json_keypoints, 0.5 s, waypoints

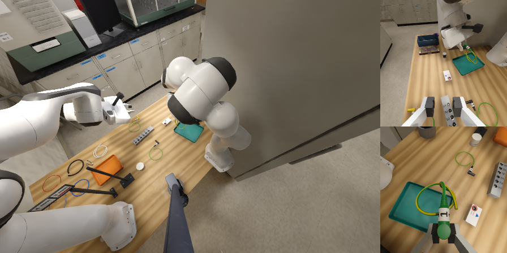R 387 -268 176, -40 46 -79, 71 70 4, 11. L 487 5 296, 2 -86 -52, -100 -2 0, 26. Camera -104 -36 897, 42 -27 -86, -54 -84 0
{"right": {"points": [435.9, -323.3, 271.4, 376.3, -279.1, 175.8, 398.4, -257.3, 177.2]}, "left": {"points": [484.9, 107.7, 358.3, 463.9, 4.5, 296.3, 510.2, 5.5, 296.3]}}

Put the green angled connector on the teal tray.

{"right": {"points": [418.5, -334.9, 170.4, 358.2, -300.9, 71.9, 370.5, -285.0, 71.9]}, "left": {"points": [484.9, 107.9, 358.3, 463.8, 4.7, 296.3, 510.1, 5.7, 296.2]}}
